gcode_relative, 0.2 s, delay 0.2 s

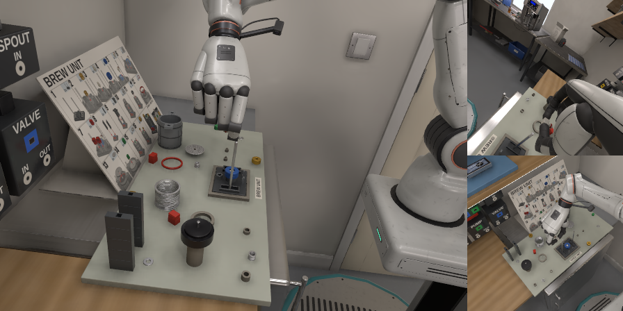R 557 119 1034, -8 4 -100, -16 99 5, 1, tips 24 50 154, 26 80 157, 9 64 90, -15 60 80, -31 60 72. Base. Camera 497 716 1342, 7 -86 -51, -98 -15 12

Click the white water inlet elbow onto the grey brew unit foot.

G91 G1 X5.5 Y-14.7 Z-44.8 A0.0 B0.1 C-0.3 S0.0
